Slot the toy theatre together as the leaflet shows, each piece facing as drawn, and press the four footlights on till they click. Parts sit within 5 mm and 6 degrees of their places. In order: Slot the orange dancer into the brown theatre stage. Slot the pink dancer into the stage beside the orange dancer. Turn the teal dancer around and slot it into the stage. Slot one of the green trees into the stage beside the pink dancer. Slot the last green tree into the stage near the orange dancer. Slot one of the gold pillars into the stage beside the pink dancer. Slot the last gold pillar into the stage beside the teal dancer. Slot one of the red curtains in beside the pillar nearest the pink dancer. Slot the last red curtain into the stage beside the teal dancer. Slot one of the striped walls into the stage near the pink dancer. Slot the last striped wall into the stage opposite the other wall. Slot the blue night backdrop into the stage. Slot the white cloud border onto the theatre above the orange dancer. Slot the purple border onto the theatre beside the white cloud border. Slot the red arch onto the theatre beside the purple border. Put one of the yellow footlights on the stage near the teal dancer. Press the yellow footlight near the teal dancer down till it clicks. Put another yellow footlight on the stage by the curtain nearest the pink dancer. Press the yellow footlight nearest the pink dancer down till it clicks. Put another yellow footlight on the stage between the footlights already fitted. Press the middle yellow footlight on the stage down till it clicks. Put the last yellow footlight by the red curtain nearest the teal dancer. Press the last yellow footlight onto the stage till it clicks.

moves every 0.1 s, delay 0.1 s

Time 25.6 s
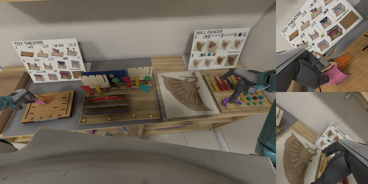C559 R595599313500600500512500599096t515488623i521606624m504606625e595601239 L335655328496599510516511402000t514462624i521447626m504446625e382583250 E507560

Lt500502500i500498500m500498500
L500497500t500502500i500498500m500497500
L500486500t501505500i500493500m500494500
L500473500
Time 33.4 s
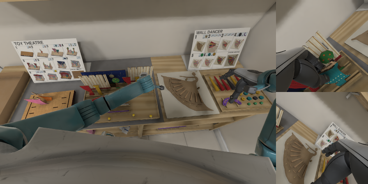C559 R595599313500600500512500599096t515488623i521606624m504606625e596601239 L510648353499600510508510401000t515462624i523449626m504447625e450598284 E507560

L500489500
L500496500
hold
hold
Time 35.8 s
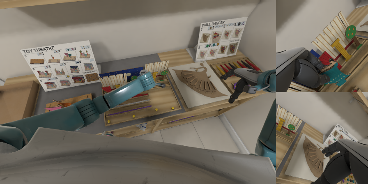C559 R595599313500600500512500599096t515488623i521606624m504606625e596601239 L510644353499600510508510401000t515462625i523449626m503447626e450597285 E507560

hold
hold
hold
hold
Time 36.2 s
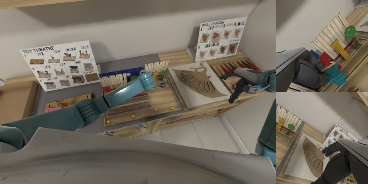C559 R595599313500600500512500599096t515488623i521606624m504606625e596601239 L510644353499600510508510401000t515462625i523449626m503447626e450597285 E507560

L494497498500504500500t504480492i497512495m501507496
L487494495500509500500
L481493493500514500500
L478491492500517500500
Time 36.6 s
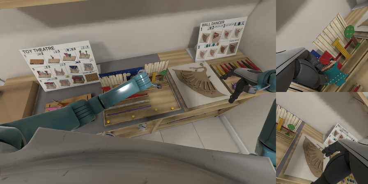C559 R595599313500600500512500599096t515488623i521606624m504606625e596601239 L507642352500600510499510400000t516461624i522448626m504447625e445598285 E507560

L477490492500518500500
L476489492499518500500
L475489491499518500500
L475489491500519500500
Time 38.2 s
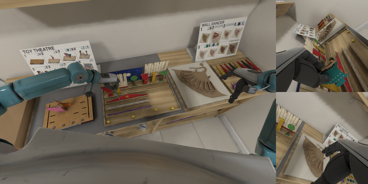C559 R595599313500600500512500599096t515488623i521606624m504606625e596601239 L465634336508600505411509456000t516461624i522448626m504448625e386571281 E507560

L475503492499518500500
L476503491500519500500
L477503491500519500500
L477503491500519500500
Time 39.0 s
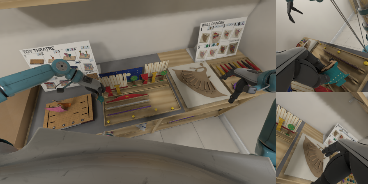C559 R595599313500600500512500599096t515488623i521606624m504606625e596601239 L444637329510600500401510510000t516461624i523448626m505447625e381566278 E507560

L476503492500518501500
L477503492500519500500
L477503491499519500500
L476503491499518500500
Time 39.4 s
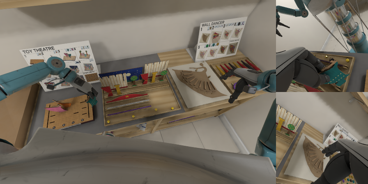C559 R595599313500600500512500599096t515488623i521606624m504606625e596601239 L433638325509600498408510538000t516461624i523448626m505447625e381566279 E507560

L476503492500518501500
L476503492500518501500
L476504491500519501500e501496505
L476504491500519500500
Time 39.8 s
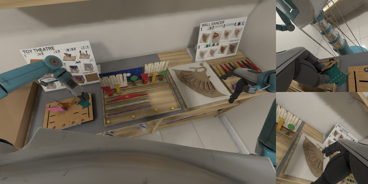C559 R595599313500600500512500599096t515488623i521606624m504606625e596601239 L423639321508600495421509561000t516461624i523448626m505447625e382566280 E507560

L476503492500518500500
L476503491500518501500
L476503491500518501500
L476503491500518501500
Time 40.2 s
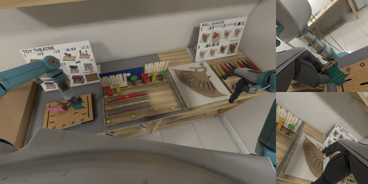C559 R595599313500600500512500599096t515488623i521606624m504606625e596601239 L412640317507600494441509581000t516461624i523448626m505447625e382565282 E507560

L477503491500518500500
L478504492500517500500
L485509495500512501500
L493513498500506501500
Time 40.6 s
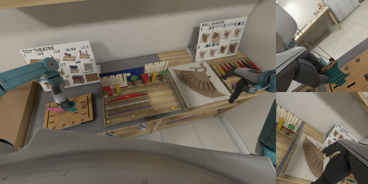C559 R595599313500600500512500599096t515488623i521606624m504606625e596601239 L402642313505600492464509593000t516461624i523448626m505447625e382564281 E507560

L498510499
hold
hold
hold
hold
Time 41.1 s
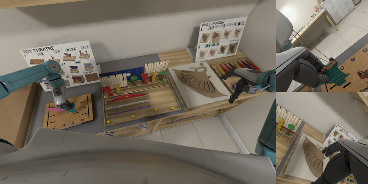C559 R595599313500600500512500599096t515488623i521606624m504606625e596601239 L401645313504600492466509594000t516461624i523448626m505447625e383566282 E507560

L498506500500501500500
L496512500500502500500
L497513500
L499511501t503480492m500506497
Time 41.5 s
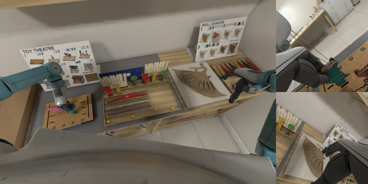C559 R595599313500600500512500599096t515488623i521606624m504606625e596601239 L400649313504600492468509594000t516461624i523448626m505447625e384567283 E507560

L500510500
L501511500500501501500
L502513500500502502500
L502513501500502502500
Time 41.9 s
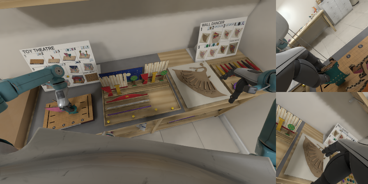C559 R595599313500600500512500599096t515488623i521606624m504606625e596601239 L400653313503600492469509595000t516461624i523448626m504447625e387570284 E507560

L501508500
L500503500
hold
hold
L499502500t503485495i497510496m500504498
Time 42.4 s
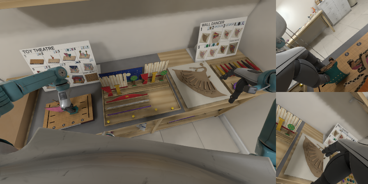C559 R595599313500600500512500599096t515488623i521606624m504606625e595601239 L401656313502600492470508595000t516461624i523448626m504447625e389572285 E507560

Lt501495499i499504499m500502500
Lt500501500i501500500m500499500
Lt500501500i501499500m500499500
L499501500t500502500i501498500m500498500
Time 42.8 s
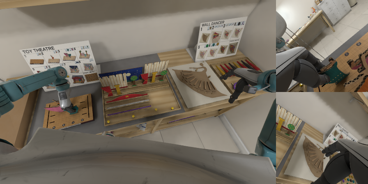C559 R595599313500600500512500599096t515488623i521606624m504606625e595601239 L401656313502600492470508595001t516463625i523447626m504446626e389572285 E507560

L500497500t500502500i500497500m500497500
L500486500t500505499i500493499m500494499
L501475500i499493499
L503467502500497500500t500502500m500496500
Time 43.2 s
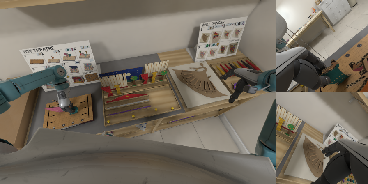C559 R595599313500600500512500599096t515488623i521606624m504606625e596601239 L401652313502600492470508595009t515466624i523443626m504442625e387571284 E507560

L507467505499492500500i499497500e489483498
L513477507499487499500
L518489510499484499500i499500500
L519495511499482499500
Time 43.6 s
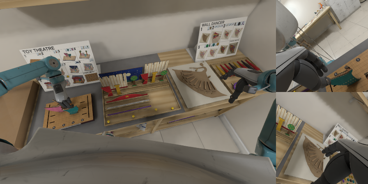C559 R595599313500600500512500599096t515488623i521606624m504606625e596601239 L405641316503600492457509590013t515468625i522439625m504439625e383564283 E507560

L519496511500481499500
L519496511500481499500
L519496511500482499500
L519496511500482499500
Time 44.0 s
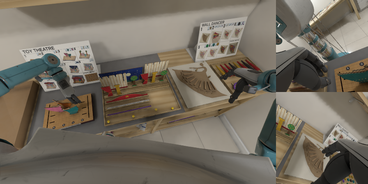C559 R595599313500600500512500599096t515488623i521606624m504606625e596601239 L413639321506600492434510574013t515467625i521439625m504439625e383565283 E507560

L519496511500481499500
L519496510500481499500
L519496510500482499500
L519495511500482499500
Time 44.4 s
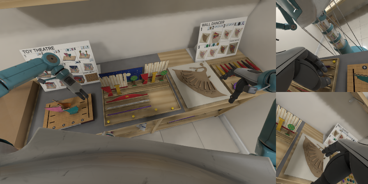C559 R595599313500600500512500599096t515488623i521606624m504606625e596601239 L422637325509599494416511553013t515467625i521439625m504439625e383566282 E507560

L519495511500481498500
L519496511500481498500
L519496511500482499500e496496497
L519496511500482499500
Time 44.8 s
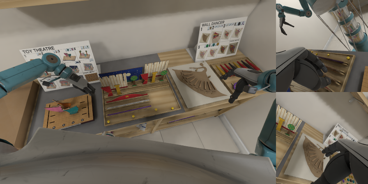C559 R595599313500600500512500599096t515488623i521606624m504606625e596601239 L431635330512599497405512528013t515467625i521439625m504439625e382566280 E507560

L519496510500481499500
L520495510500481499500
L520495511500482499500
L519496511500482499500
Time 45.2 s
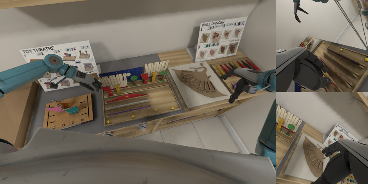C559 R595599313500600500512500599096t515488623i521606624m504606625e596601239 L439633335513599500401513500013t515467625i521439625m504439625e380565279 E507560

L519496510500482499500
L519495510501481499500
L519496511501481499500
L519496511500482499500
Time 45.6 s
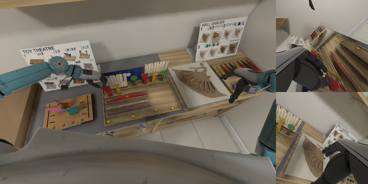C559 R595599313500600500512500599096t515488623i521606624m504606625e596601239 L447631340514599504405514473013t515467625i521439625m504439625e380564278 E507560

L520496510500482499500
L520496510501481499500
L520495510501481499500
L521495510501482499500
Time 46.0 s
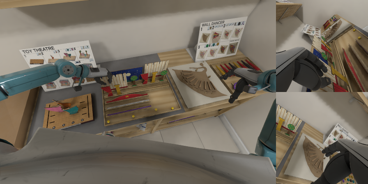C559 R595599313500600500512500599096t515488623i521606624m504606625e596601239 L456630344513599508416515448013t515467625i521439625m504439625e381565280 E507560

L521495511501481500500
L520496511501481500500
L519496511501481499500
L519496511501481499500
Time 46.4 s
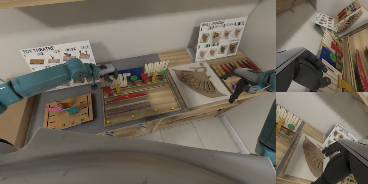C559 R595599313500600500512500599096t515488623i521606624m504606625e596601239 L465628349511599512433516427013t515467625i521439625m504439625e386571282 E507560

L519495511501481500500
L520495511501481500500
L520495511501481500500
L520497511501481500500
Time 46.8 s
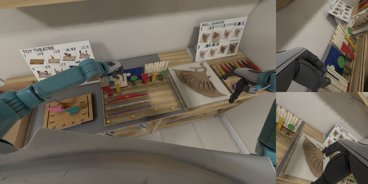C559 R595599313500600500512500599096t515488623i521606624m504606625e596601239 L473626354508598516457518412013t515467625i521439625m504439625e396581284 E507560

L520498511501481500500e534516509
L520499511501482500500e536513510
L520501511501482500500e538513509
L521508510501481500500e541513507
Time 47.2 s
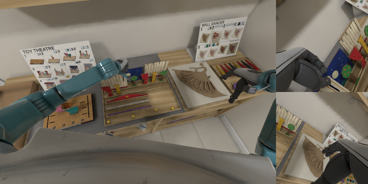C559 R595599313500600500512500599096t515488623i521606624m504606625e596601239 L482625359504598518483519403013t515467625i521439625m504439625e411589288 E507560

L521513510501481501500
L520517511501482501500
L519520510501483500500
L515518508501486500500
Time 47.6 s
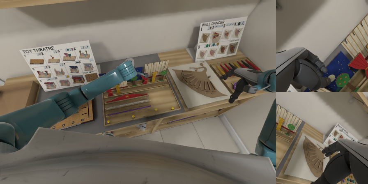C559 R595599313500600500512500599096t515488623i521606624m504606625e596601239 L490631364498598519510519402013t515467625i521439625m504439625e429593290 E507560

L511513506501490501500
L506507503
L502502500501499500500
hold
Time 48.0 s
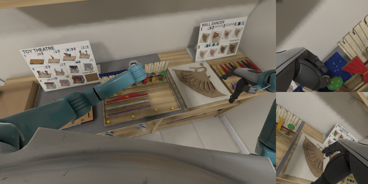C559 R595599313500600500512500599096t515488623i521606624m504606625e596601239 L494636366495598520522521405013t515467625i521439625m504439625e441594291 E507560

hold
L500508501
L500516501
L500519500
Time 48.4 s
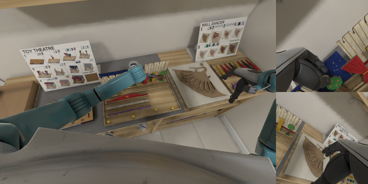C559 R595599313500600500512500599096t515488623i521606624m504606625e596601239 L494638366495598520522521405013t515467625i521439625m504439625e441594290 E507560

L500519500
L500517500
L500513500t500496500i500502500m500503500
L500507501498500499500t500494500i500504500m500505500
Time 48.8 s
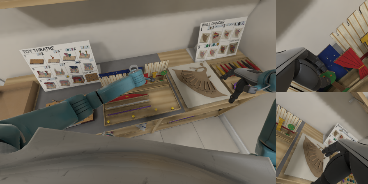C559 R595599313500600500512500599096t515488623i521606624m504606625e596601239 L494645366495598520522521405013t515467625i521439625m504439625e443595289 E507560

L500502501496500499500t500494500i500505500m500505500
L499499501495500499500t500494500i500505500m500505500
L500499501495500499500t500494500i500505500m500505500
L500499501495500499500t500499500i500505500m500501500
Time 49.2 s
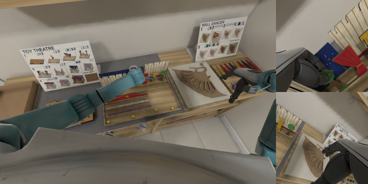C559 R595599313500600500512500599096t515488623i521606624m504606625e596601239 L494646366496599515522515404002t515461625i521444626m504444626e444595289 E507560

L500498501495500499500t500495498i500502499m500502499
L500492500t501487495i499506497m500504497
L500483500t502480493i499509496m500506497e495495505
L499475500t502479492i499511495m500507497
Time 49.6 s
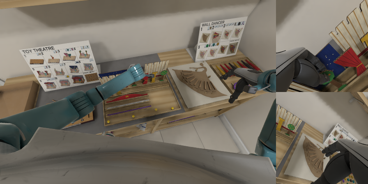C559 R595599313500600500512500599096t515488623i521606624m504606625e596601239 L494644366497600509523510403000t515460625i521446625m504445625e444594291 E507560

L499469501
L500463500t502481492i499512495
L501456500
L500453500
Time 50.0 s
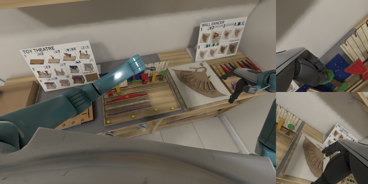C559 R595599313500600500512500599096t515488623i521606624m504606625e596601239 L494629366498599510523510403000t515459625i521445625m503446626e442591293 E507560

L500452500e499486514
L500453501e501484516
L500455501e503485514
L500463500e504487511
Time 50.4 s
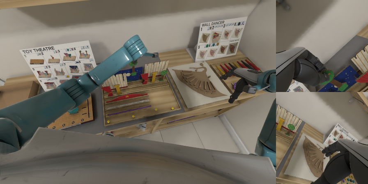C559 R595599313500600500512500599096t515488623i521606624m504606625e596601239 L494609366498599510523510403000t515459624i521445625m503446626e441586299 E507560

L500472500
L500485500
hold
hold
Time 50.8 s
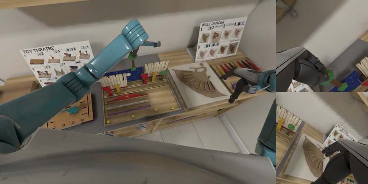C559 R595599313500600500512500599096t515488623i521606624m504606625e596601239 L494599366497600509523510403000t515459624i521445625m503446626e442581303 E507560

Lt501482493m501507496
hold
hold
L489497496
L476494491
